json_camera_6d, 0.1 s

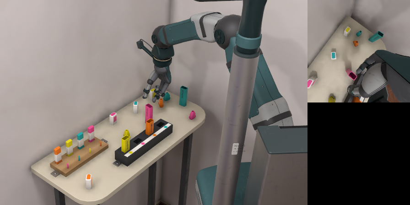R -11 -19 1755, -49 86 12, 60 23 77, 23, tips 15 20 125, 15 73 126, 7 44 74. Base. Camera 1083, 3 -83 -56
{"arm": {"position": [-0.011, -0.019, 1.755], "rotation": [-0.633, -0.452, 0.629, 0.597, 0.232, 0.768], "gripper": 0.023, "thumb": [0.015, 0.020, 0.125], "index": [0.015, 0.073, 0.126], "middle": [0.007, 0.044, 0.074]}, "base": [0.000, 0.000, 0.000]}

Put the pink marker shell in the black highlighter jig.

{"arm": {"position": [-0.012, -0.016, 1.758], "rotation": [-0.633, -0.452, 0.628, 0.597, 0.231, 0.768], "gripper": 0.023, "thumb": [0.015, 0.020, 0.125], "index": [0.015, 0.074, 0.126], "middle": [0.007, 0.044, 0.075]}, "base": [0.000, 0.000, 0.000]}
